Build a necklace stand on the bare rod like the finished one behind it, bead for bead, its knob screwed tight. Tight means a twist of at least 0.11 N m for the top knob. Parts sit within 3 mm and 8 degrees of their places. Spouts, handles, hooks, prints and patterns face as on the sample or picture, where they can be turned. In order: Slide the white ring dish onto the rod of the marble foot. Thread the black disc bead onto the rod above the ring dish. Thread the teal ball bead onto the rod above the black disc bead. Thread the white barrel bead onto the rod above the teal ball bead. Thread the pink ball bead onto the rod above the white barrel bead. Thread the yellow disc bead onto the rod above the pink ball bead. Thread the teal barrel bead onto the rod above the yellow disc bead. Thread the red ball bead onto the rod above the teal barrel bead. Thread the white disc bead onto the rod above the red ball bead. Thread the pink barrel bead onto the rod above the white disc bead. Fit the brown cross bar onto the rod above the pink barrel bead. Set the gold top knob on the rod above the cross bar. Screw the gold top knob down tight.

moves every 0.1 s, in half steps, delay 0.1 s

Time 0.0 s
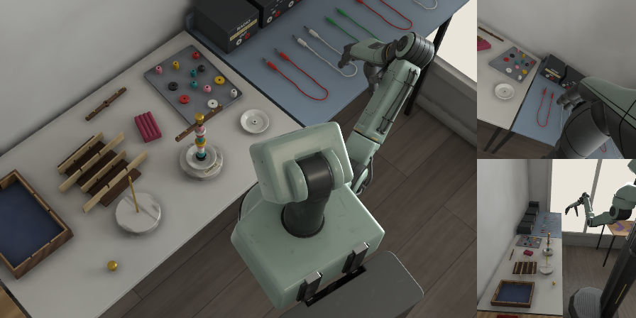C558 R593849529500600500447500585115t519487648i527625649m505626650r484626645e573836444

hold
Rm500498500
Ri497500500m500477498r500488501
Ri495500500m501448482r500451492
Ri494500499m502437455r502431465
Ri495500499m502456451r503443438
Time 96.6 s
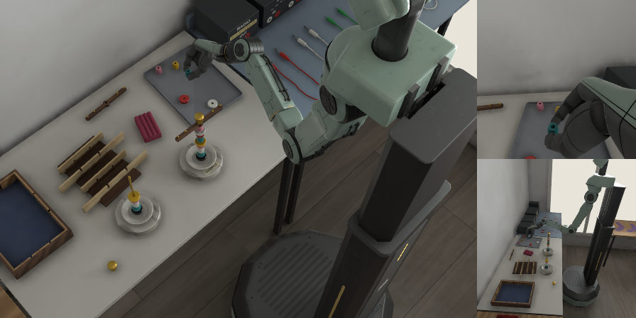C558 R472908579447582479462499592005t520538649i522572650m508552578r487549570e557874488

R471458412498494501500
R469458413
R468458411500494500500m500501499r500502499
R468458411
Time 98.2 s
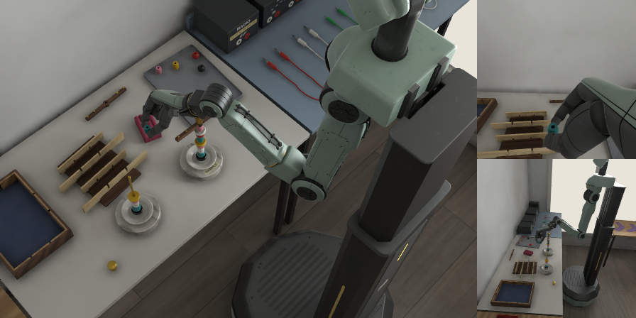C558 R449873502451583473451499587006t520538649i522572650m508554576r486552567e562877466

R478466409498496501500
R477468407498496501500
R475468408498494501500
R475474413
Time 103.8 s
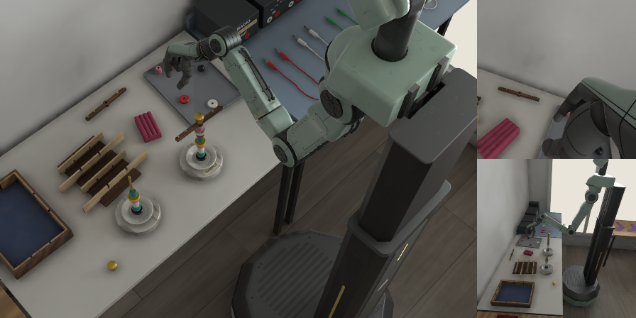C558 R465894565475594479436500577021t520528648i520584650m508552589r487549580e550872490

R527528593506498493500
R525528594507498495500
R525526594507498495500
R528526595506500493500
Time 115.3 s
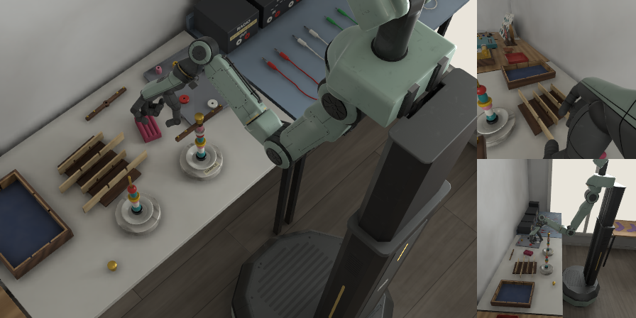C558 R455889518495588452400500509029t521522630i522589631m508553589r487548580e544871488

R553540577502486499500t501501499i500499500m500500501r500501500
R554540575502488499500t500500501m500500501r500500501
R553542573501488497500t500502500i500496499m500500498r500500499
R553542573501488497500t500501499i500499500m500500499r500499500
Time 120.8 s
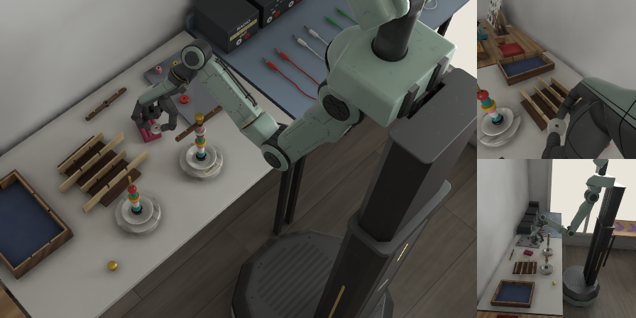C558 R452885508502588452403512519015t523532629i524578631m508554578r487551570e542871485

R464458413499518503500
R471458408501518502500
R476458406500518500500
R481460406498516501500
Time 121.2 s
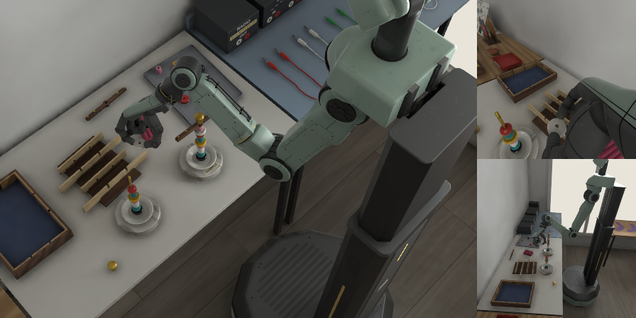C558 R444876489495588453406512533015t523532629i524578631m508554578r487551570e540872478

R486468408498516501500
R489478415500514500500
R493500440500510500500
R496518467498506501500
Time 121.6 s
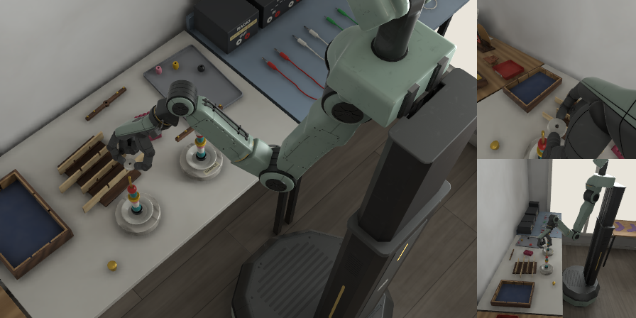C558 R440869468488588454411512545015t523532629i524578631m508554578r487551570e539873470

R498516486
Rt499501499i500496498
Ri500497498m500500502r500500502
Rm500499503
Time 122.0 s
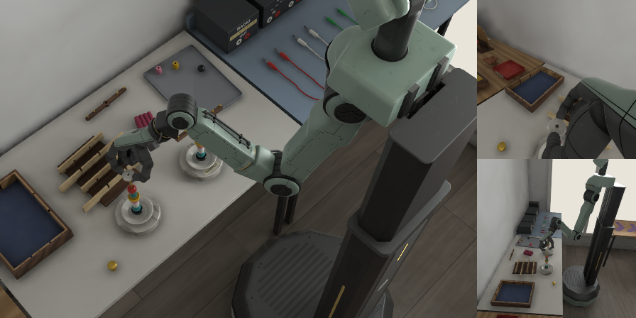C558 R440871463487588454412512547015t523532629i523578631m508554578r487551569e542874468

Rr500499502
R499504503r500499502
R498506505
R499508503
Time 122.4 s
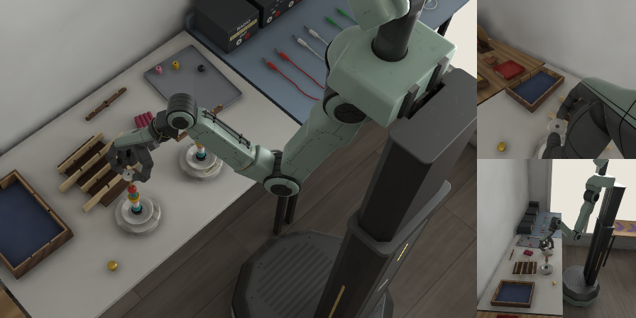C558 R440871464487588454412512547015t522532629i523579630m508553581r487550572e542874468

R500508500
R500510500
R500512500
R500518500
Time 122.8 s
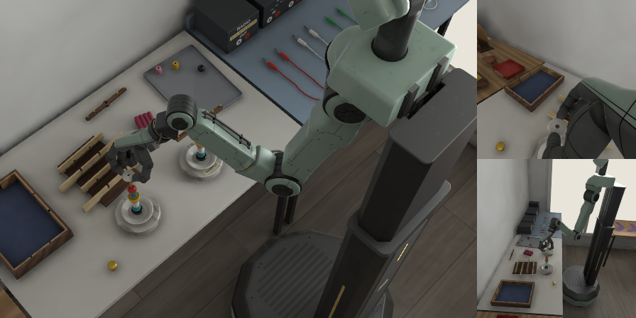C558 R439873464487588454412512547015t522532629i523579630m508553581r487550573e543874468

R500528500
R500540500
R500546500
R500542500
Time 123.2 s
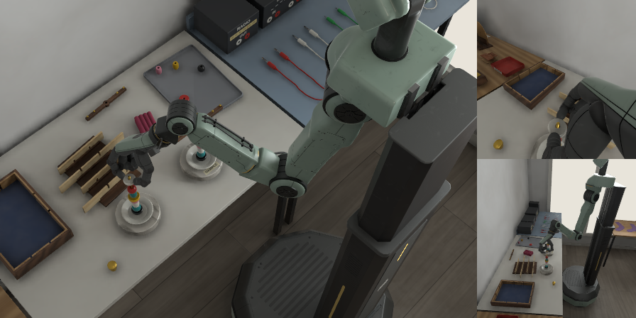C558 R439880464487588453412512547015t522532629i523578630m508553581r487550573e546875467

R501532502
R501518502
R500504500
hold
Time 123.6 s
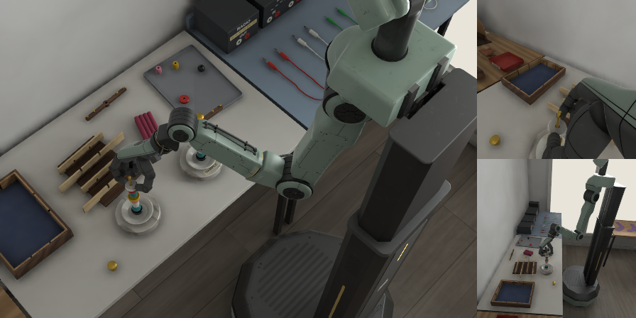C558 R439887464487588453412512547015t522532629i523578630m508553581r487550573e550876466

hold
Rt500500501i500498502m500500501
Rt501495509i498508512m500500502
Rt501480518i496526519m500500504r500500502
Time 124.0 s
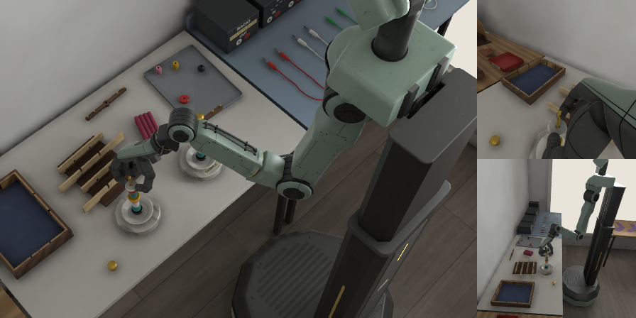C558 R439887464487588454412512547015t522532629i523579631m508552581r487550573e550876466

Rt497466517i497538514m500500506r500499505
Rt499467509i499531505m500500506r500499506
Rt499478501
Rt499491498i501506499r500500502
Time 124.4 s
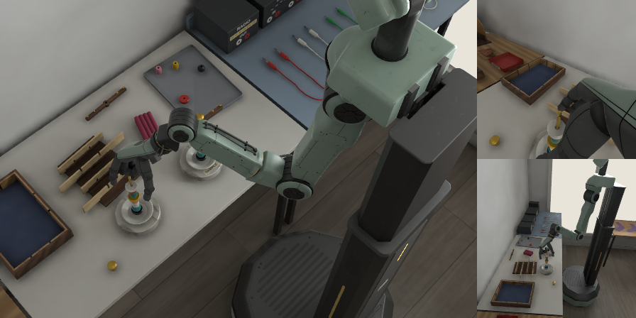C558 R439887464487588454412512547068t521498650i519618650m508552588r487549578e550876466

Rt498495499i500504499
hold
hold
R502488514502502499500t500508501i500497501
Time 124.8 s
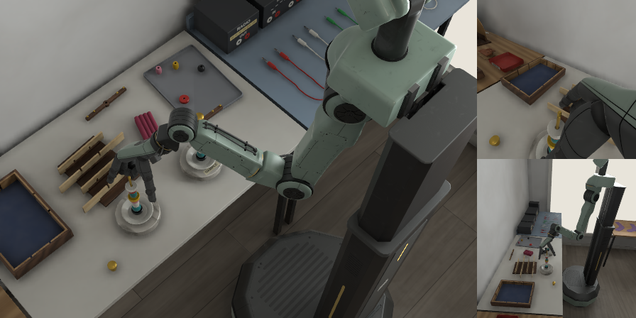C558 R439887464487588454412512547082t520487648i520625648m508552589r487549580e550876466

R504478533503502501500t500512501i500493501
R501480558503504503500t500513500i500491501
R498490580504506505500t500511500i500491500
R493498590504508505500t500510500i500491500
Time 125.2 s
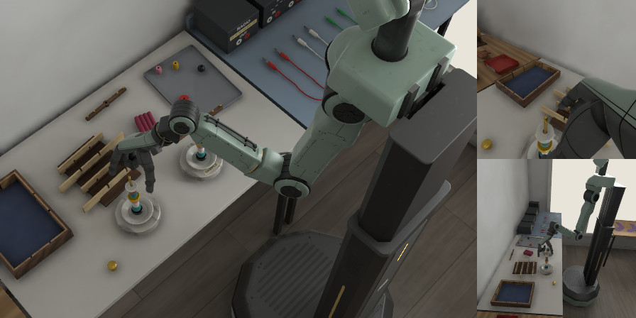C558 R440883471485588455413510549067t520499649i520617650m508552589r487549580e549875468

R494504592503510503500t500511500i500490500
R497508593503510503500t500511500i500490500
R501510593504510505500t500511500i500490500
R506512593502512506500t500510500i500490500
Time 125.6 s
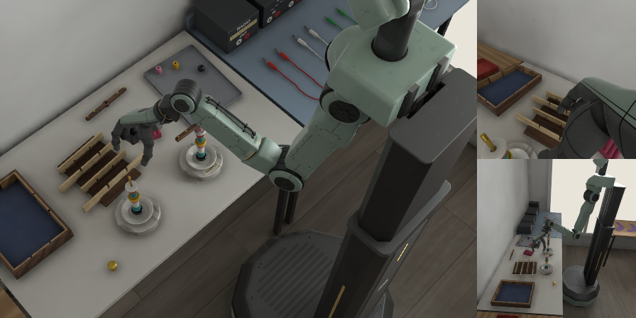C558 R438884492480589458416506554047t520513648i520604650m508552589r487549580e546874473

R509514592502512506500t500509500i500489500
R512516593502512506500t500509500i500489500
R514516592502512506500t499509500i500489500
R514518592502512504500t500498500i500499500
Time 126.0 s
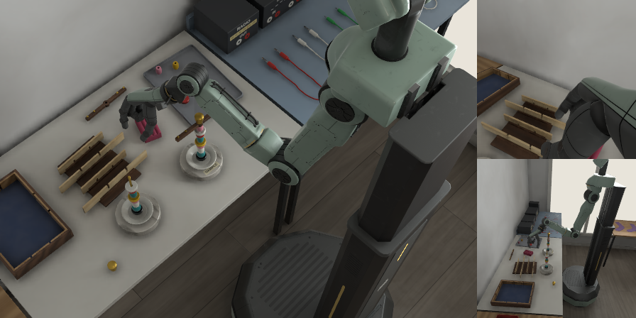C558 R439887513473588461421502561028t520525649i520591650m508552589r487549580e547874478

R516520591501514502500t500502499i500496499m500500498r500500498
R516520591503514501500t500499500i500499500m500500501r500500501
R515522589503514501500t500503500i500496500m500500501r500500501
R517524589500512500500t500503501r500500501
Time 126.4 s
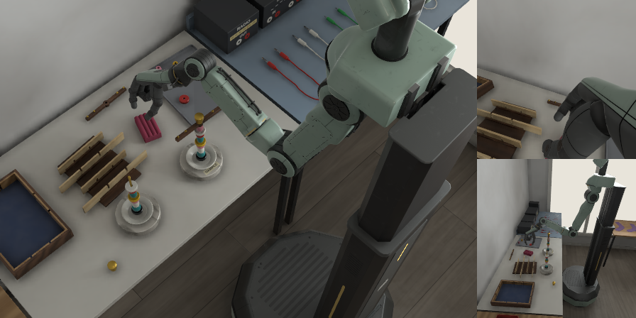C558 R442891534467588465427501569022t520528648i520585649m508552589r487548579e546873484

R515524589500512500500t500499500i499500500
R517526589500514500500t500504499i500496499m500500499r500500499
R517526589501514502500t500501500i500499500m499500500r500500499
R519528588503512501500t499500500i500501500m499500500r500499500
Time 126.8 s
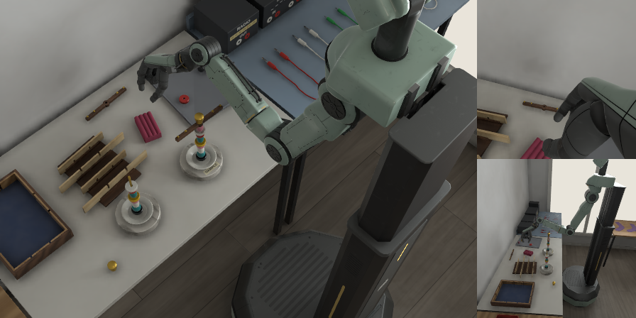C558 R445897554464587467434501575020t520529648i520583650m508552589r487549580e544870491

R519528588502512499500t500503500i500498500m500500499r500500499
R519526588500510500500t500505499i500495499m501500496r500500496
R519526588500510500500
R521526589502510499500t500498501i500502501m500500502r500500502
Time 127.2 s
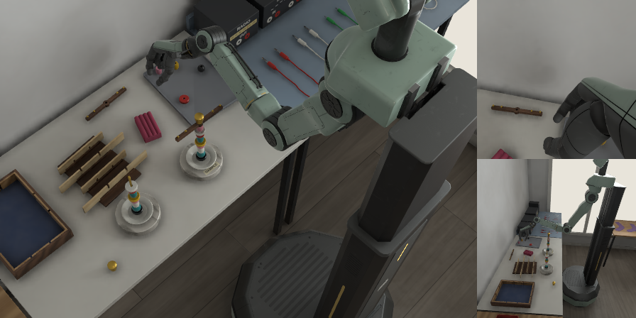C558 R448903574461587470440501580015t520533648i520581649m508552587r487548578e542866501

R520526587503508501500t500499501i500502501
R515532581503508501500t500504500i500497500m500501500r500501501
R511538570502508499500t500499500i499500500m500501501r500500501
R501540543i500501500
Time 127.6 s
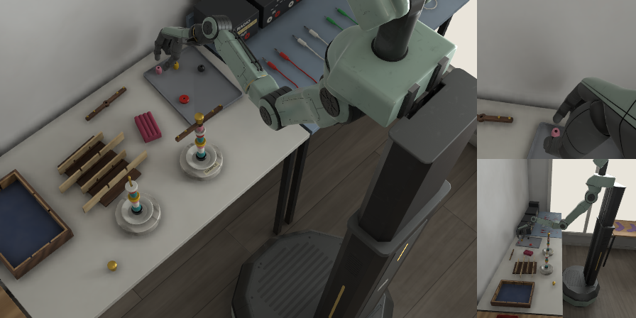C558 R452909594458587472445501584014t520534649i520580650m508552588r487549579e540859513

R492536517
R494522501502502499500
R497506497
hold
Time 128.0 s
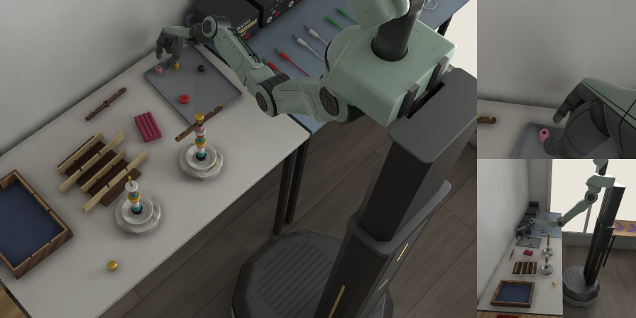C558 R452917600458587473447501585016t519532649i521581650m508553589r487548580e538855518

hold
R491514495501500502500
R484528489
R482530488
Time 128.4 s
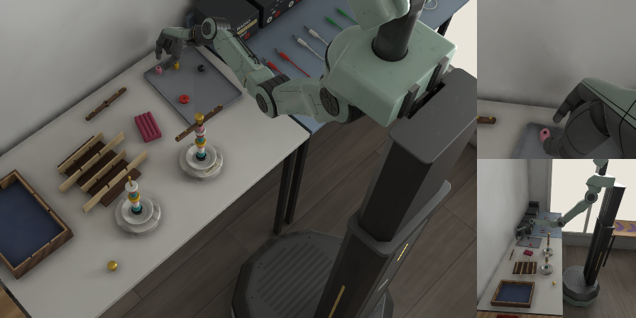C558 R451918599458587474447500585017t519532649i521581650m508553589r487548580e537855518

R485526491
R493518494
R499506498
hold
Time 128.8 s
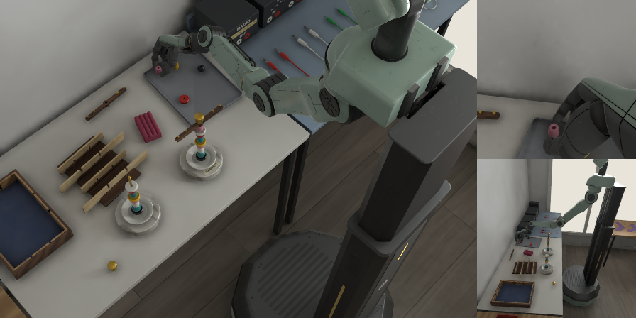C558 R448923598457587474447500585016t519532649i521581650m508553589r487548580e536854518

Ri499500500
Rt500502500
Rt500505500i500496500
hold
R500502500498500501500t500504500i500496500
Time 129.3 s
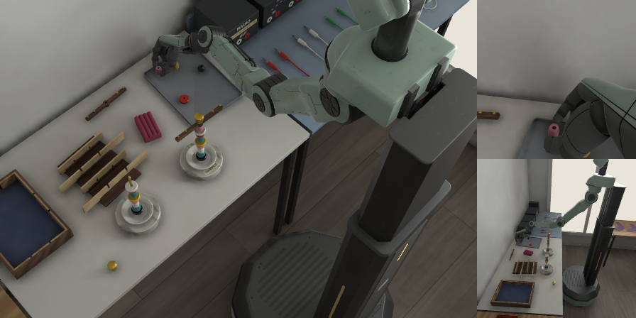C558 R448924597457587474447500585012t519535649i520579650m508553589r487548580e536854518

Rt500504500i500496500
Rt500504500i500496500
Rt500504500i501496500
Rt500501500i500499500
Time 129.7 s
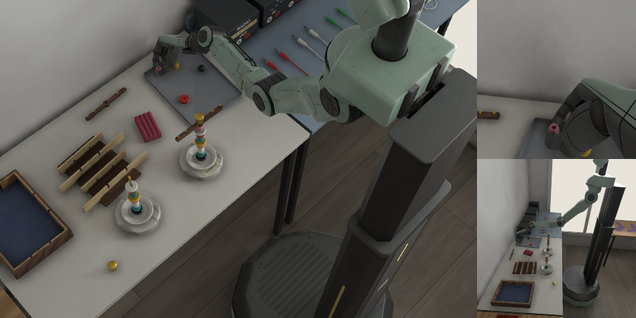C558 R448924597457586473447500585007t520539649i521575650m508553589r487548580e536854519

Rt500505498i500495498m500500499r500500498
Rt501508497i501492497m500500496r500500496
R499496498t501509497i502491497
R499480494i501492498m500500496r500500496
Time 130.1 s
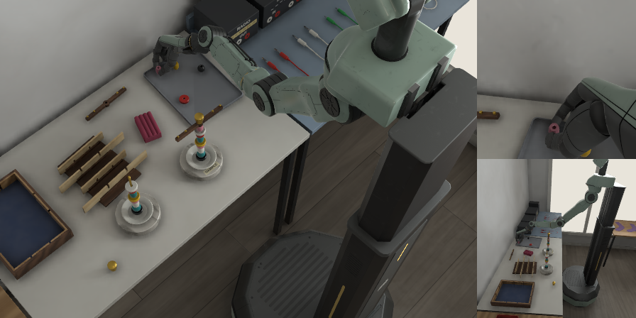C558 R448924597457586473447500585005t520540648i521574649m508553587r487548577e535854519

R499462487m500500496r500500497
R498452470500498500500m500500496r500500497
R496450451m500500496r500501497
R496452436500498500500
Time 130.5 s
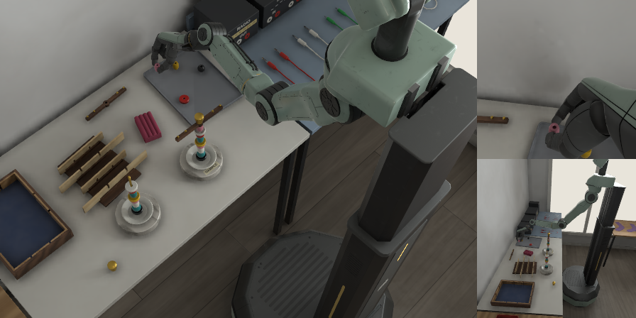C558 R448915593457586473447500585005t520540648i521574650m508553582r487548573e538858514

R494456422500496500500m500500497r500501497
R491460408m500500497r500501497
R491460404497496499500
R492458401497494499500m500501497r500501498
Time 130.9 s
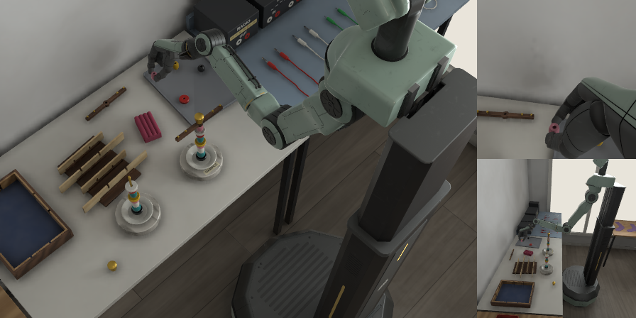C558 R447904572458587473445499584005t520540648i521574650m508553578r487550569e543868497

R492456401498494501500
R492456401498494501500
R491456404498494501500
R490456402498494501500
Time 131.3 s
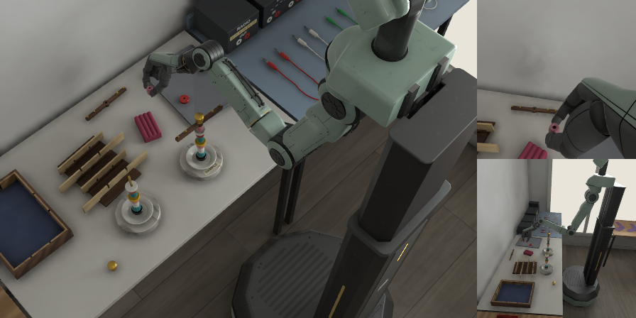C558 R445894550459587472443499582005t520540648i521574650m508554575r487551567e547873485

R492456401497494499500
R492458401497494499500
R492460401
R490460402498494501500
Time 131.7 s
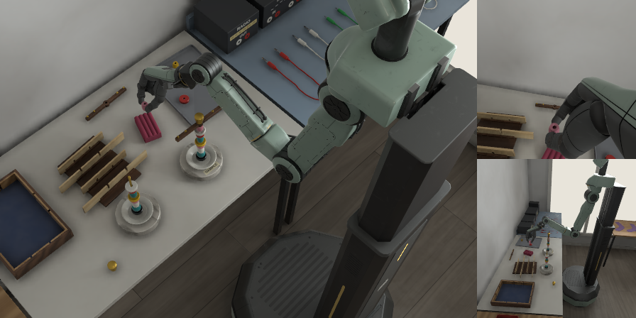C558 R444886531460587471441500580005t520540648i521574650m508554575r487551567e550874479

R489460400
R491462399497494499500
R491462399497494499500
R491462399500494500500
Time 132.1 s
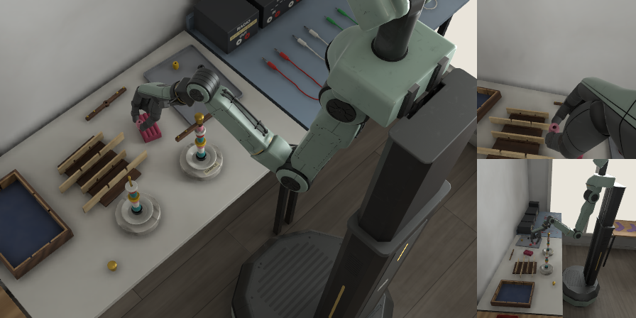C558 R443877509461587469438500579005t520540648i521574650m508554575r487551567e552876472

R491462399500494500500
R492460401
R490458402497496499500
R491462404497494499500
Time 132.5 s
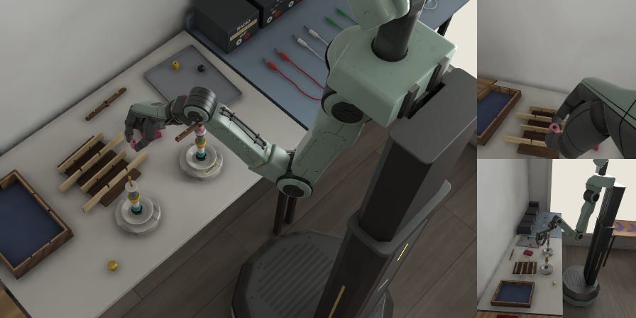C558 R442868487461587468436499577005t520540648i521574650m508554575r487551567e551876468

R492468406498494501500
R493480418
R496502445500496500500
R498516470
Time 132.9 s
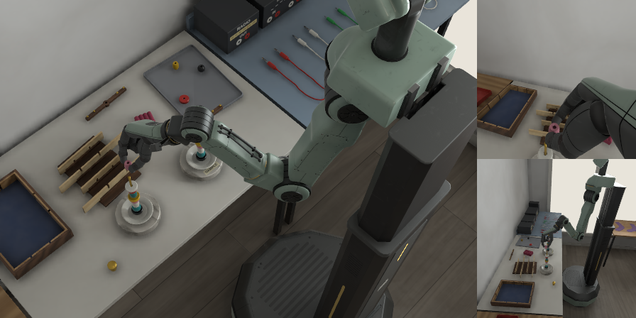C558 R441862467462586467434499575005t520540648i521574650m508554575r487551567e547875464

R500512489
R499504498
hold
hold
R500502500497500499500
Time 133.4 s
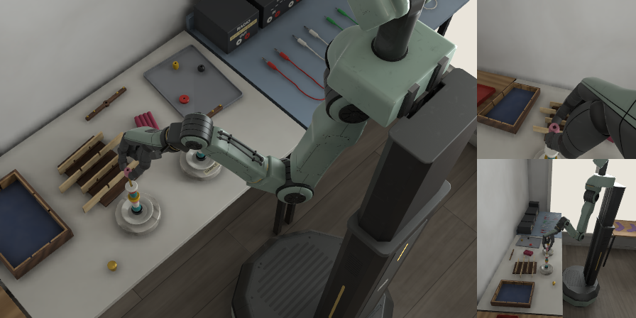C558 R441865465462586467433500574005t520540648i521574650m508554575r487551567e549876463

R500506500
R500508500
R502508499
R502508499
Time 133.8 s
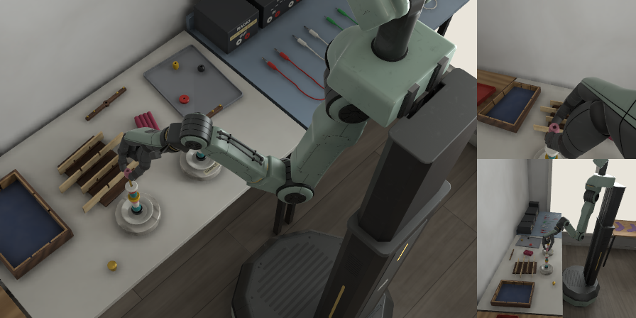C558 R441866465463586466433501574005t520540648i521574650m508554575r487551567e549876463

R500512500
R500526500
R500540500
R500544500
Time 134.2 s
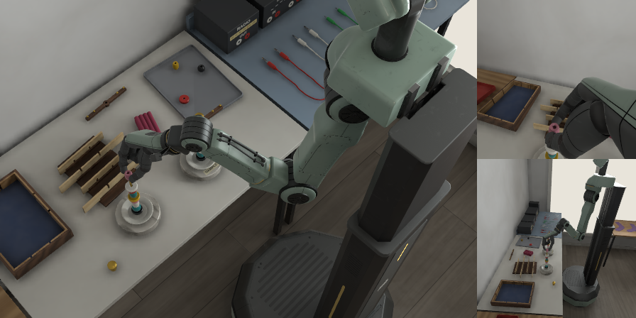C558 R441869465463586466433501574005t520540648i521574650m508554575r487551567e552876463

R500540500
R502524499
hold
R500500500
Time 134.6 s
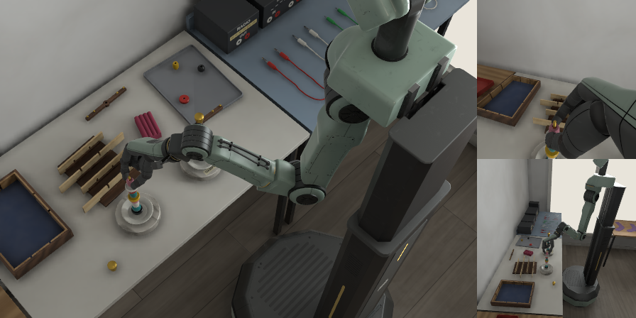C558 R441877465463586466433501574005t520540648i521574650m508554575r487551567e557877463

hold
Rt501506498i501493498r500501500
R500502500t500502500i500498500
Rt500499500i500501500r500499500
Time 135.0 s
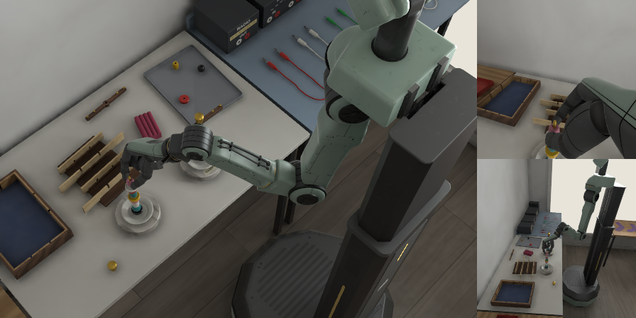C558 R441877465463586466433501574005t520540648i521574650m508554575r487551567e557877463

R500502500r500499500
R503500501t500499500i500501500
R510488513t500499500i500501500
R517472530t500497500i499503500
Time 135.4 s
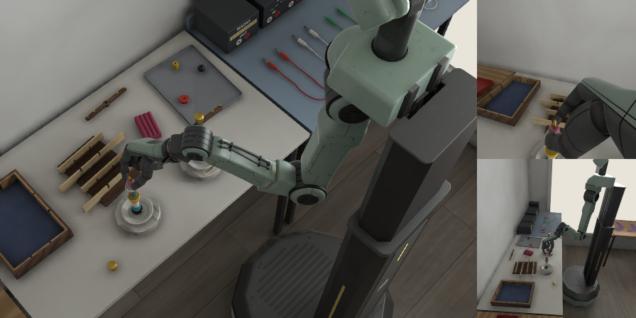C558 R441878465463586466433501574008t520538648i521576650m508554575r487551567e557877463

R521472558500498500500t500493500i499506500m500498503r500499504
R523480584500496500500t500493500m500499505r500499506
R518486597501496502500t500495500m499501508r500499506
R510488603t500497500m499500507r500499507
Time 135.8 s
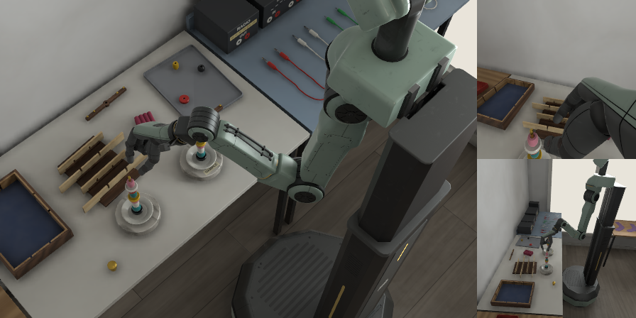C558 R445872477463586465432501573016t519532648i520581650m508553578r487549571e557877465

R500488605500498500500i500501500m500500505r500499506
R491486604500498500500
R486484604m500500503r500500502
R486484604503498501500
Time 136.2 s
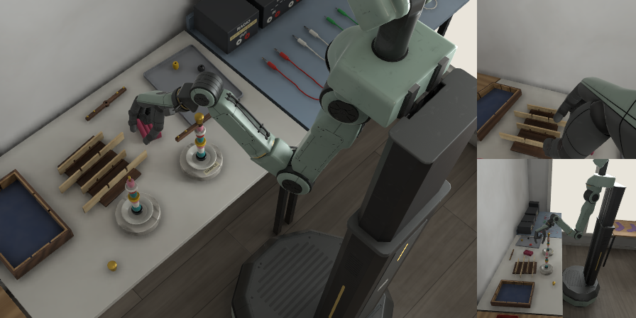C558 R444869503463586464430500572020t519530648i520584650m508553586r487548579e548875475

R489484605m500500503
R490486607500500500500
R492488606500500500500m500500502
R493488605501498502500
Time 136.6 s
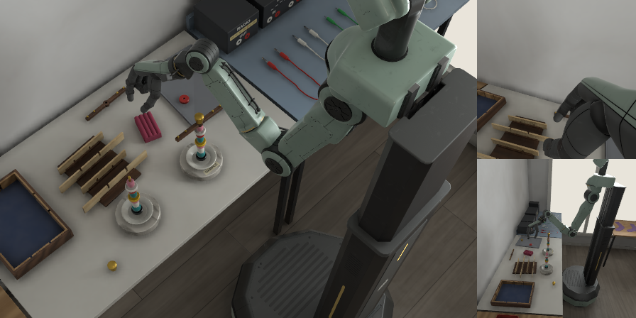C558 R442866524464586463429500571020t519529648i520584650m508553589r487548579e541871484

R493486604501498502500
R493486604500498500500
R493486604
R491484604503498501500
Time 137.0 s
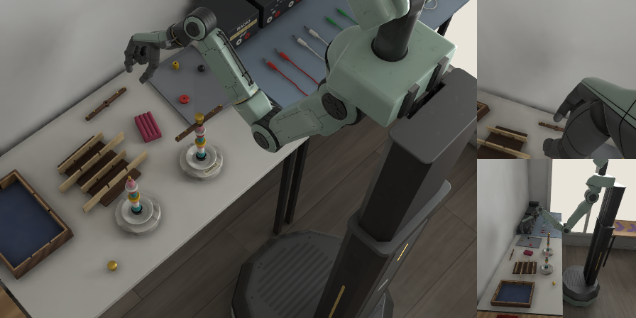C558 R440863547464585462427501569020t519529648i520584650m508553590r487548579e535864499

R491482604
R492484602501498502500
R493486599
R495492589
